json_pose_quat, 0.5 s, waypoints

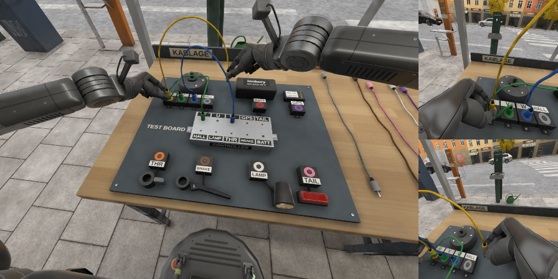R 600 10 131, 4 66 -75, 100 -5 0, 1, tips 14 36 125, 16 58 127, 7 45 66, -10 42 58, -22 41 53. L 571 222 56, 29 -58 -76, -91 -41 -3, 5, tips 17 -33 124, 16 -61 124, 7 -44 73, -10 -40 65, -22 -39 58. Base. Camera 149 11 419, 57 9 -82, 12 -99 -2
{"right": {"position": [0.600, 0.010, 0.131], "rotation": [0.244, -0.677, -0.644, -0.259], "gripper": 0.001, "thumb": [0.014, 0.036, 0.125], "index": [0.016, 0.058, 0.127], "middle": [0.007, 0.045, 0.066], "ring": [-0.010, 0.042, 0.058], "little": [-0.022, 0.041, 0.053]}, "left": {"position": [0.571, 0.222, 0.056], "rotation": [0.175, 0.785, -0.515, 0.297], "gripper": 0.005, "thumb": [0.017, -0.033, 0.124], "index": [0.016, -0.061, 0.124], "middle": [0.007, -0.044, 0.073], "ring": [-0.010, -0.040, 0.065], "little": [-0.022, -0.039, 0.058]}, "base": [0.000, 0.000, 0.000]}

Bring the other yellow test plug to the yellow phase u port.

{"right": {"gripper": 0.000, "thumb": [0.015, 0.044, 0.122], "index": [0.017, 0.050, 0.124], "little": [-0.021, 0.041, 0.052]}, "left": {"position": [0.573, 0.217, 0.065], "rotation": [0.081, 0.823, -0.548, 0.124], "gripper": 0.015, "thumb": [0.012, -0.025, 0.125], "index": [0.015, -0.065, 0.125], "middle": [0.006, -0.044, 0.074], "ring": [-0.010, -0.040, 0.066], "little": [-0.021, -0.039, 0.059]}}
